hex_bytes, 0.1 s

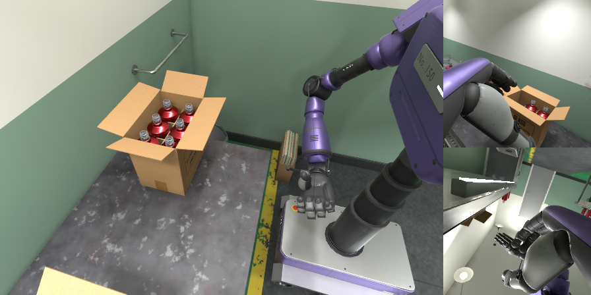R 314 741 490, -43 -85 -29, -11 37 -92, 65, tips 26 37 217, 37 128 219, 7 128 219, -22 128 213, -48 132 191. L 68 384 -68, -69 56 46, 69 32 65, 168, tips 26 19 216, 37 -182 218, 7 -183 219, -22 -184 213, -49 -181 180. Camera 1610, 1 73 68, 100 -2 0

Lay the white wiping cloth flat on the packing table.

8BB84970C7F295B9929CF800800800800800800800800800800800800800800800800800800800800800000800800800800800800800800800800800800800800800
